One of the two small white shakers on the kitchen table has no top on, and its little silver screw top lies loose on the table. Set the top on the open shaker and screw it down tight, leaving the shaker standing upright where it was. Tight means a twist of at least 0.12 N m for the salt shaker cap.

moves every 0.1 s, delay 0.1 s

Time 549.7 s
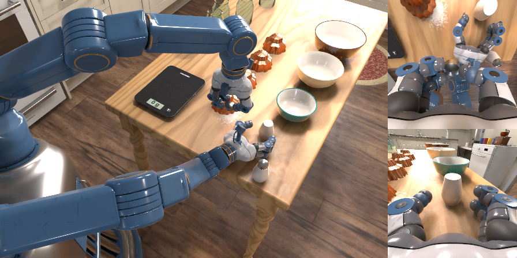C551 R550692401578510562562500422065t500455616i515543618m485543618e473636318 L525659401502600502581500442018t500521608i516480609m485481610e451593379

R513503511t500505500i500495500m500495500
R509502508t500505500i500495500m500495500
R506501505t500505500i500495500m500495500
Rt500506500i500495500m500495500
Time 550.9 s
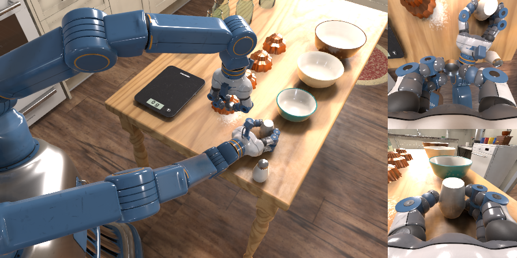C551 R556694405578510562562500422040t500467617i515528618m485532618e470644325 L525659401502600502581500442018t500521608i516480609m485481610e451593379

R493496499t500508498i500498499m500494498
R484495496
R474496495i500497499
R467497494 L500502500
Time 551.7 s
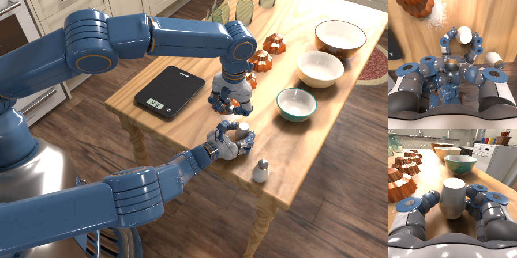C551 R534692401578511562562500422038t500469616i515528618m484532618e474632317 L526663400502600502581500442018t500521608i516480609m485481610e451594379

R480504497 L505532501
R489502498e501502497 L504524501
R495502500e501505498 L502515501
R498502500 L500507500
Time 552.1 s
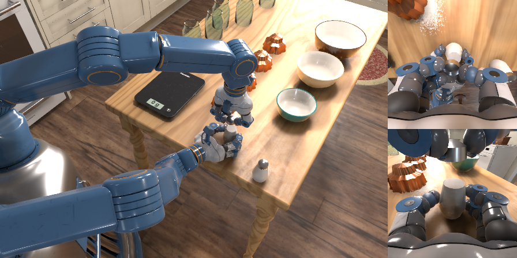C551 R527693400578511562562500422038t500469616i515528618m484532618e474631315 L528675401501600502581500442018t500521608i516480609m485481610e455602379

hold
hold
L500499499
hold
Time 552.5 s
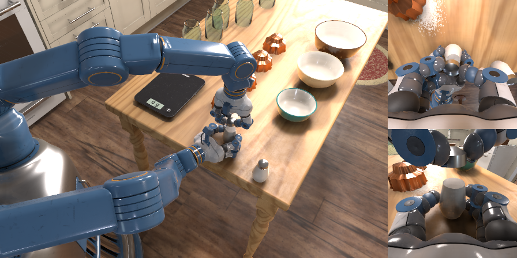C551 R527694400578510562562500422038t500469616i515528617m484532618e474631315 L528676401502600502581500442018t500521608i516480609m485481610e455602379

hold
L500502500
L500505499500500501500
L500507499499500502500
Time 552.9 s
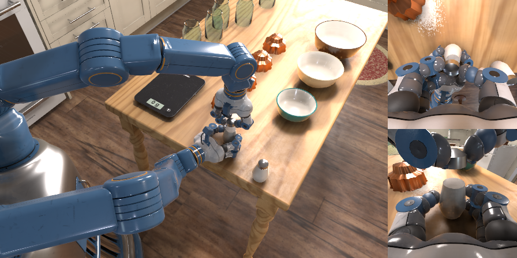C551 R527694400578510562562500422038t500469616i515528617m484532618e474631315 L528677401502600502581500442018t500521608i516480609m485481610e455603379

L500509499499500503500m503502499
L500509499
L500508499
L500505499
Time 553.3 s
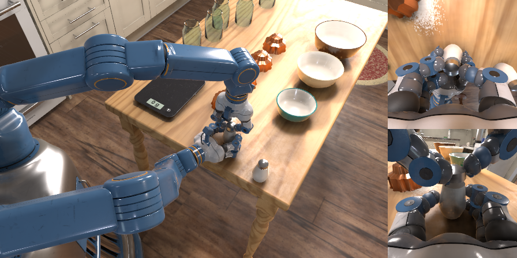C551 R527694400578510562562500422038t500469616i515528617m485532618e474631315 L528681400498600501581502442018t500521608i516480609m485481610e457607380

L500503500500501500500
L500502500499509500500t500497499m502502499
L499502500499520500500i497503498
L499502500500534500500t500497498i497504498m502503499
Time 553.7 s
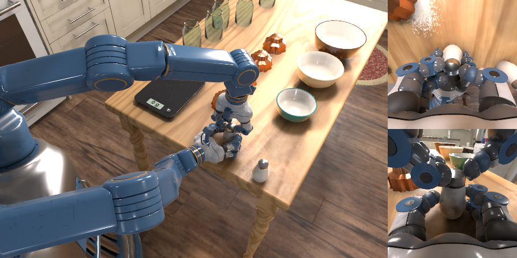C551 R527694400578510562562500422038t500469616i515528617m484532618e474631315 L528681400498600501576502435018t500521608i515480609m485481609e457608380

L499502500500546500500
L499502500499551500500
L498502500499551499500
L498502500499551499500
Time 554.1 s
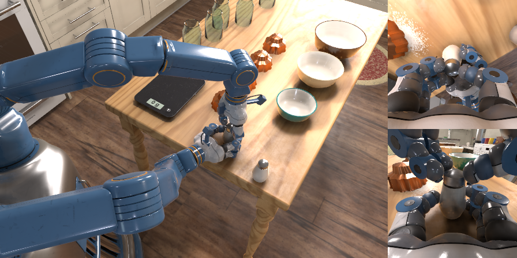C551 R527694400578510562562500422038t500469616i515528617m485532618e474631315 L528681401499600501519501402018t500521608i515480609m484481609e456606382

L499502500499551500500
L499502501499551501500
L499502501499551500500
L499502501499552500500
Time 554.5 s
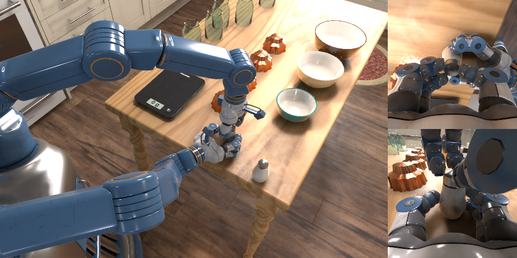C551 R527694400578510562562500422038t500469616i515528617m485532618e474631315 L528681401500600501446501416018t500521607i515480609m484482609e455604386

L499502501500552500500
L499502501500551500500
L499502501500551500500
L500502501500551501500
